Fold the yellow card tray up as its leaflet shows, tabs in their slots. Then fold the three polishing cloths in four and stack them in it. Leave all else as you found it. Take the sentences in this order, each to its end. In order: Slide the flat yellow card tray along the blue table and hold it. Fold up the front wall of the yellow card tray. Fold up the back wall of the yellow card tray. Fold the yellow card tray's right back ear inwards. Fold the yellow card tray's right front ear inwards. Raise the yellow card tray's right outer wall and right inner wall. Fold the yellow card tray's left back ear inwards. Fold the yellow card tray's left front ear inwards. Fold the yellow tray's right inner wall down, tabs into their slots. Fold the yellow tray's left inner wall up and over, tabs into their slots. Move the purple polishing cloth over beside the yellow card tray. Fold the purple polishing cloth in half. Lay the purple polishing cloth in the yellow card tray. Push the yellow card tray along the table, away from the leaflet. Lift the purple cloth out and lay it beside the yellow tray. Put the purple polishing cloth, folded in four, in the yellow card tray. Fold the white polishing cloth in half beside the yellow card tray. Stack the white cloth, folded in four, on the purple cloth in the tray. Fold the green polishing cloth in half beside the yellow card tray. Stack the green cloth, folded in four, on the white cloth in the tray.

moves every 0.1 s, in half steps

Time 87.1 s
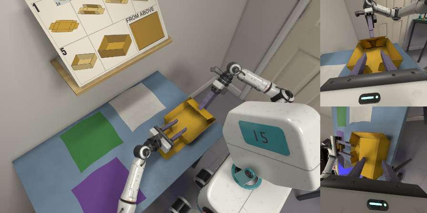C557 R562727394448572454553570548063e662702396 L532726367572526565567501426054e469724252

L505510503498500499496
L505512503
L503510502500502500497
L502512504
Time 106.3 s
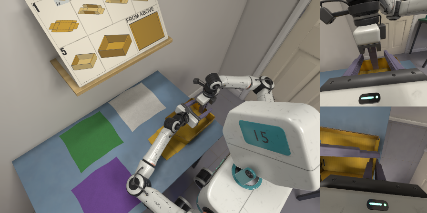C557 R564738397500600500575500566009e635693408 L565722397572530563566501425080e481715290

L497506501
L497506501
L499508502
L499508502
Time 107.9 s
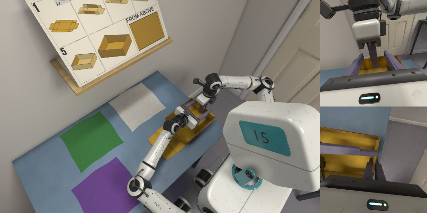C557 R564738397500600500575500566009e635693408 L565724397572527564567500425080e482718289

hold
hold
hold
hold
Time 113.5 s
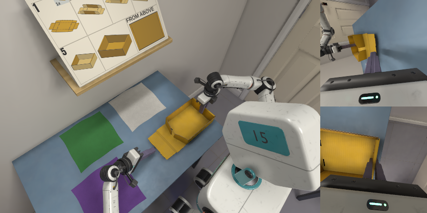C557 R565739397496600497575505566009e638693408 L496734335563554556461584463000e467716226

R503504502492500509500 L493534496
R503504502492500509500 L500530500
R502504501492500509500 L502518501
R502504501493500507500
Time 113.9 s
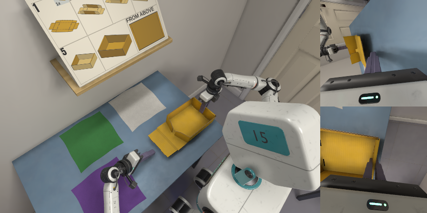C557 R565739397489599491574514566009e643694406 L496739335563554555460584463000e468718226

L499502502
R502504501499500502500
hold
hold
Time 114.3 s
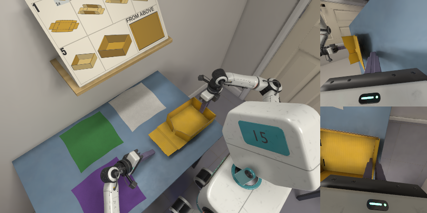C557 R565739397488599490574516565009e645694405 L495739335563555555460584463000e468718226

L507500507
R500504500500500500500 L515500514502500501500
L522502521
L527502524
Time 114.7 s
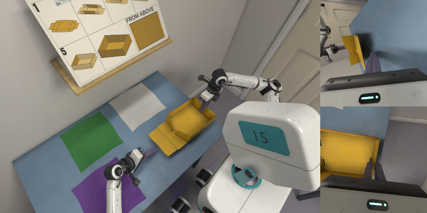C557 R565739397488599490574516565009e645694405 L499739339563555556459584464000e468719228

L529502525
L529500525
L522502521
L516500515
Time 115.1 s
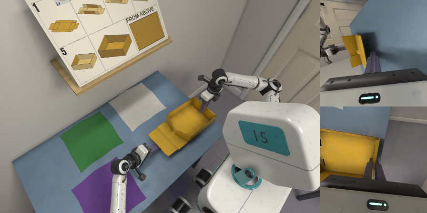C557 R565739397488599490574516565009e645694405 L505740344563555556459584464000e468720233

R500504500502500497500 L509492508
R500504500507500493500 L504482505500500500510
R499506497509500489500 L501478503504500498500
R499506497510500488500 L502480501506500494521
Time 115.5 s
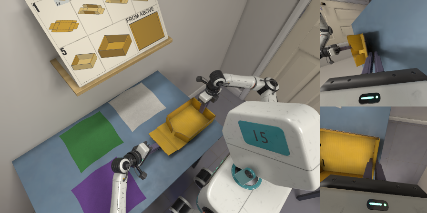C557 R565739397494600495575508566009e641694407 L506736344563553557460585465018e467720234

R498506499510500488500 L502484501506500494500
R498508499510500488500 L502486504506500494500
R501510498 L502490504
R503512499
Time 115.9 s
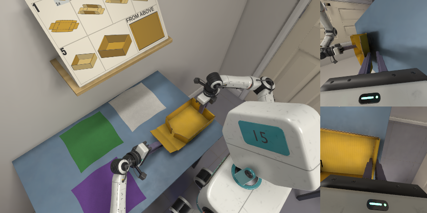C557 R564739397498600498575503566010e637693408 L506734345565550558463587468020e468721233

R503512499 L502496501501500498500
hold
hold
R503510499502500497490
R504508500500500500500
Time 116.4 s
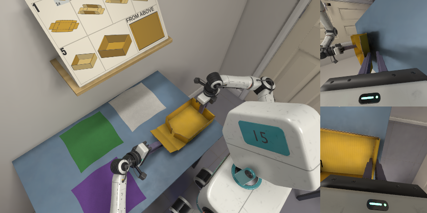C557 R564739397497600498575503566010e637694408 L506734345565549558463587468021e468721233

R504506500496500502500
R503504502495500504527
R503504502
hold
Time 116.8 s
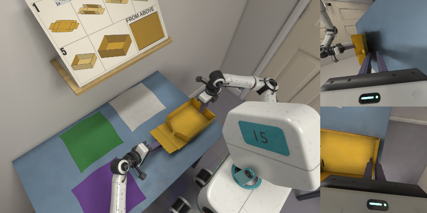C557 R565739397493600494575509566009e641694407 L506733345565549558463587468021e468721233

hold
hold
R502504501501500498500
hold
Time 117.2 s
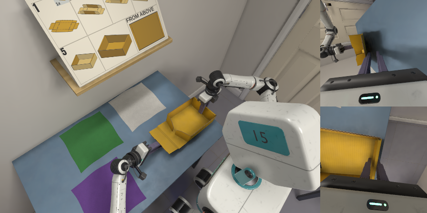C557 R565739397493600494575509566029e641694407 L506733345565549558463587468021e468721233

hold
hold
hold
hold
R500494500
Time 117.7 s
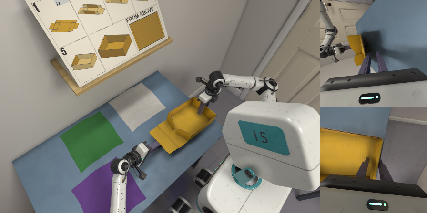C557 R565739397494600495575508566036e641694407 L506734345565549558463587468021e468721233

R501488498
R500478500
R500468500
R500458500
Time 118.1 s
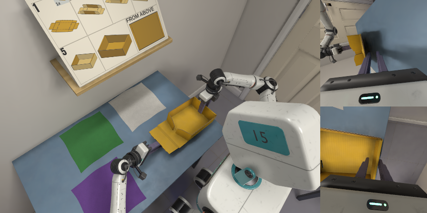C557 R565734397494600495575508566036e640692407 L506734345565549558463587468021e468721233

R500454500e491480504
R500456500500498500500e491480504
R497462498501492503500e494478501 Le500502500
R492472495500486507500
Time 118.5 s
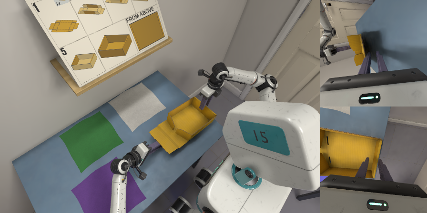C557 R565725397493600495573509568036e638688408 L506734345565549558463587468021e468721233

R488480492502480511497
R487490491503476514500
R487496491501474513500
R485498490501474513500
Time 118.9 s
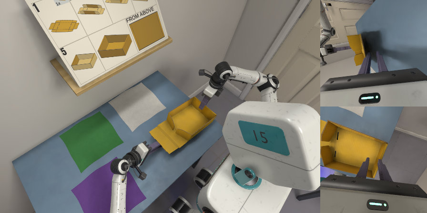C557 R562722395485599494559514580033e639688407 L506733345565549558463587468021e468721233

R486498489501476513500
R486496489501476513500
R484496488501474513497
R484498488501476513500
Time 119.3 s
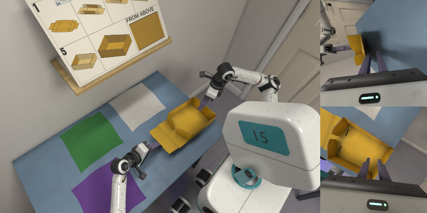C557 R559721393477597492541517590030e641689407 L506734345565549558463587468021e468721233

R486500489503476514500
R488500490503476514500
R488502490501476513500
R488504490501474513500
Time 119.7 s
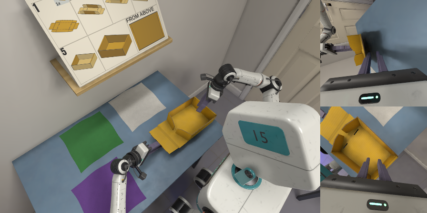C557 R556721390469594489522519596030e644690406 L506734345565549558463587468021e468721233

R488506490501474513500
R489506491501476513500
R489506491501476513500
R489506491501476513500
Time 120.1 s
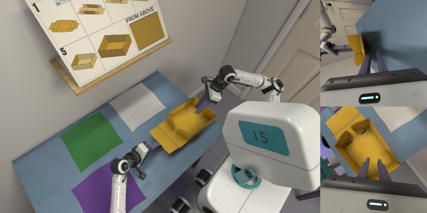C557 R553723388462591483501518598030e647692405 L506734345565549558463587468021e468721233

R489506488503476514500
R489506488503476514500
R489504491501476513500
R489506491501476513500
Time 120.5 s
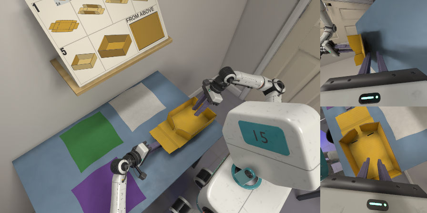C557 R551724386457588478481516597030e649693404 L506734345565549558463587468021e468721233

R490506489501476513500
R490508489502474511500
R490510489504474512500
R490516489503476514500
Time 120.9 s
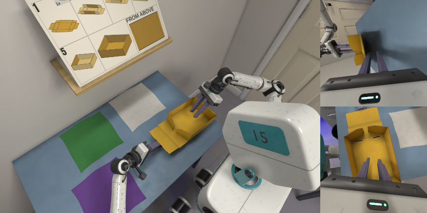C557 R548726383454584471461511592030e649695404 L506734345565549558463587468021e468721233

R492518490501476513500e509502496
R491522492501476513500 Le497492498
R490524489501476513500
R492524490501478513500
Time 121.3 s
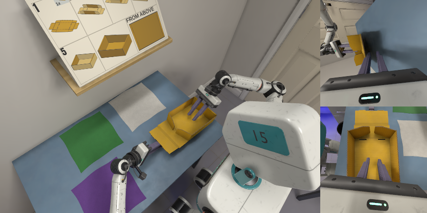C557 R546731381452580463444505583030e651696403 L506734345565549558463587468021e468720233

R494522491501480510500
R494518494502484508500
R496514495501490506500
R499508497501496503500
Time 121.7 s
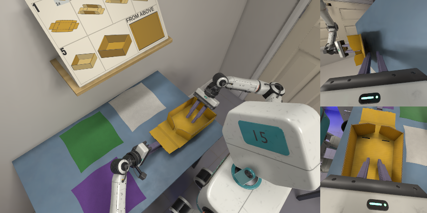C557 R545735380452577458434500575030e651699403 L506734345565549558463587468021e468720233

hold
R500500500
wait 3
R500498500
R501498498
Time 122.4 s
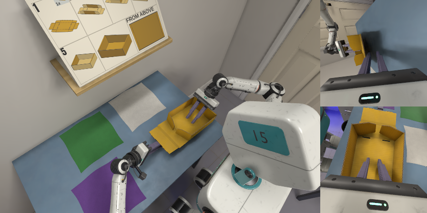C557 R545735379452577458434500575030e651699403 L506734345565549558463587468021e468720233

hold
hold
hold
R500504500
R500508500
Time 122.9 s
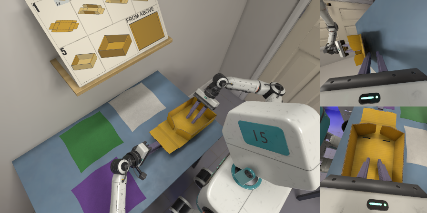C557 R545735379452577458434500575030e651699403 L506734345565549558463587468021e468720233

R500514500500498500500
R497518501
R497520501
R500520500
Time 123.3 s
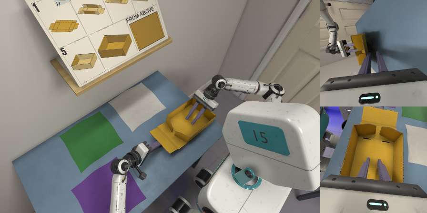C557 R545738379452577457433500575030e651700403 L506734345565549558463587468021e468720233

R500518500
R500518500
hold
hold
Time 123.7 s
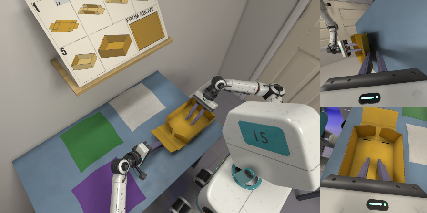C557 R545740379452576457433500575030e651700403 L506734345565549558463587468021e468720233

hold
R502510501
R502514501
R502518501
R502518501
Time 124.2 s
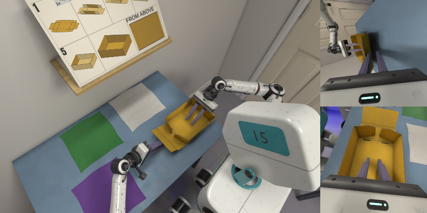C557 R545740379452576457433500575030e651700402 L506734345565549558463587468020e468720233

R502516501
R502516501499500497500
R502518501
R502520501
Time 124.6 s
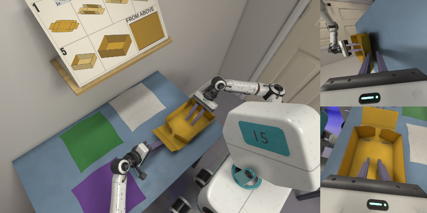C557 R545741379451576457433500575030e651700402 L506734345565549558463587468020e468720233

R502522501
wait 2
L499498502501500498503
L501498503
L503496507502500497507
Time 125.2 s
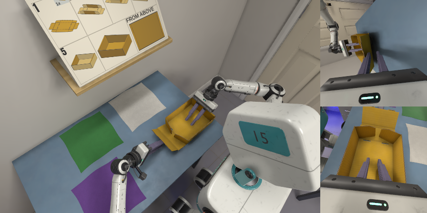C557 R545741379451576457433500575030e652700402 L506733345565549559463587468027e468720233

L505494510500502496500
L505494510500502496507
L504492509503500495500
L504492509505498496507
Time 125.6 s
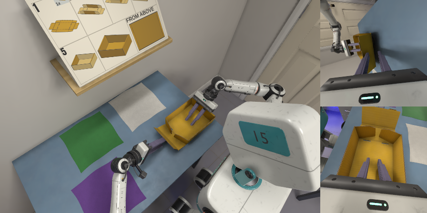C557 R545741379451576457433500575030e652700402 L507732346567546559466589470040e468721235

L504492509505498496500
L506492509503500495507
L506492509503500495500
L507494507503500495505
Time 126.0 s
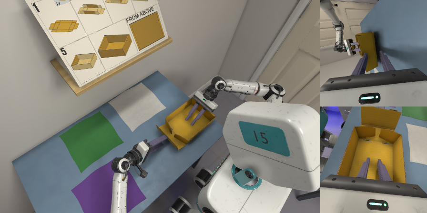C557 R545741379451576457433500575030e652700402 L509730348568542560469591472051e468722235

L507494507503500495500
L507496507
L507498507501500498500
L504498505
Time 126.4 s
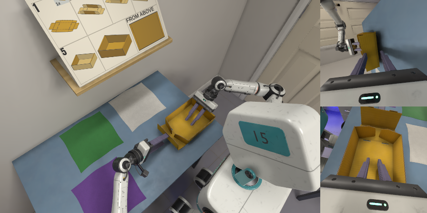C557 R545741379451576457433500575030e652700402 L510729349569540561470592473051e469723236

hold
L501500503501500498503
hold
hold
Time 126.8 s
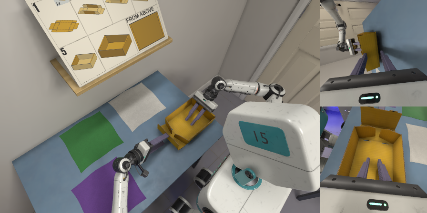C557 R545741379451576457433500575030e652700402 L510729349569539561471592474051e469723236

hold
hold
hold
hold
L496504500498500503494
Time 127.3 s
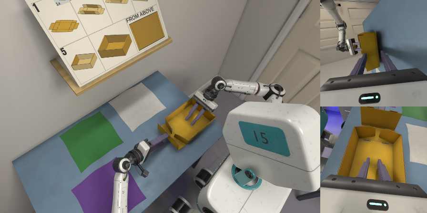C557 R545741379451576457433500575030e652700402 L510729349569539561471592474054e469723236

L493508496497500505500
L490512494494500506493
L488516492494502506500
R502524501 L488520492493502507500
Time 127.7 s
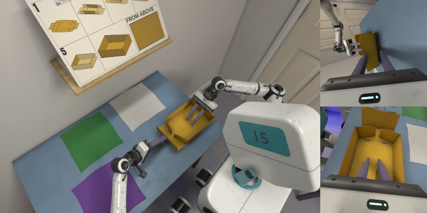C557 R545741379451576457433500575030e652700402 L508731347568544559467590471047e468722235

L490520494492500509493
L492520495492498509500
L494518498492500509493
L497516501494500506500
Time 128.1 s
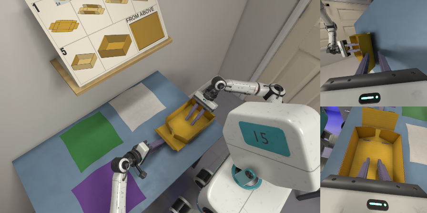C557 R545741379451576457433500575030e652700402 L506735346564551557461586466032e467720235

L499512502495500504493
hold
L499502502499500502493
hold
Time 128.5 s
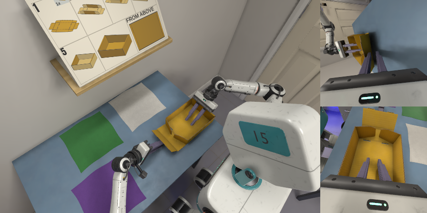C557 R545741379451576456433500575030e652700402 L506736345563553556460585465018e467720235

L501502503500500500493
hold
R500500500501500498500 L499502502498500499496
R500496500502500497500
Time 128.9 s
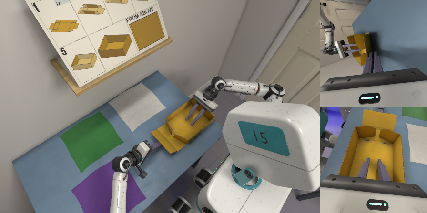C557 R545740379451576457433500575030e652700402 L506736346564553556460585465004e467720235

R498486496502504497500 L499500502500500500500
R495474492500510496500 L500498500
R494470491499518494505
R491470492499526494500
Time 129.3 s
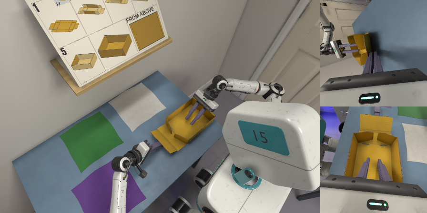C557 R544735378450578462442503581032e650699403 L506736346564553556460585465004e467720235

R489470491497530493508
R489472491497530493500
R489474488497530493504
R489474488497530493500
